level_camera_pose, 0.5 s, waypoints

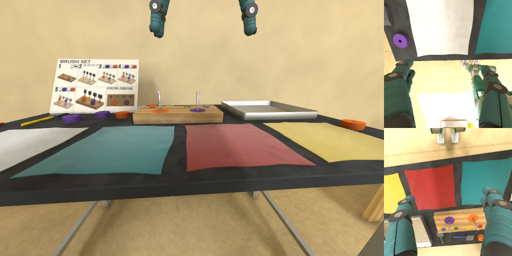R 18 -85 247, 0 100 0, -100 0 0, 126, tips 0 -75 146, 12 74 147, -12 74 147. L -436 -52 186, 0 100 0, 100 0 0, 126, tips 0 75 145, 12 -74 147, -12 -74 147. Base. Head 0 20. Camera 153, 0 34 94, 100 0 0
R504479312500600500400500500126t500500500i500500500m500500500 L391487297500600500600500500126t500500500i500500500m500500500 B500500500 E500500

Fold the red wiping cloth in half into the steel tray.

R507481313500600500400500493109t500512500i500488500m500488500 L396489298500600500600500507109t500488500i500513500m500513500
